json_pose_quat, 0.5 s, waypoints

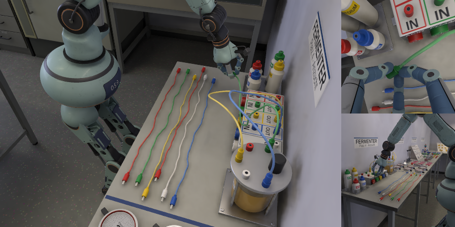R 556 92 120, 37 14 -92, -66 -65 -37, 7, tips 0 -17 146, 5 6 142, -7 5 143. Base. Camera 602 -827 756, -23 69 -69, 95 31 -1
{"arm": {"position": [0.556, 0.092, 0.120], "rotation": [0.142, -0.897, 0.391, -0.147], "gripper": 0.007, "thumb": [0.000, -0.017, 0.146], "index": [0.005, 0.006, 0.142], "middle": [-0.007, 0.005, 0.143]}, "base": [0.000, 0.000, 0.000]}

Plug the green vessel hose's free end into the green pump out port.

{"arm": {"position": [0.574, 0.061, 0.138], "rotation": [0.111, -0.913, 0.269, -0.284], "gripper": 0.004, "thumb": [0.000, 0.004, 0.135], "index": [-0.010, -0.007, 0.130], "middle": [0.012, -0.008, 0.128]}}
